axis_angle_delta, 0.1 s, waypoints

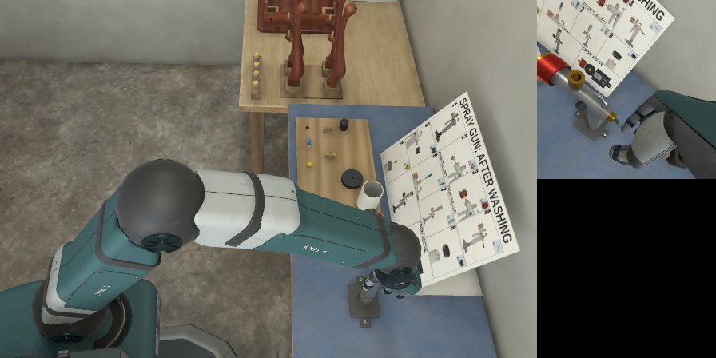R 80 -534 1000, 10 36 -93, -13 -92 -37, 14, tips 15 27 124, 15 67 125, 7 44 74. Base. Camera -189 -272 1831, 55 -8 -83, -11 -99 2

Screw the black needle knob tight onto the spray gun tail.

position: 1.2 2.4 1.7; rotation: -0.70 0.19 0.69 11.9; gripper: 2.1; thumb: 0.0 -0.5 0.0; index: 0.0 0.5 0.0; middle: 0.0 0.0 -0.1
base: 0.0 0.0 0.0
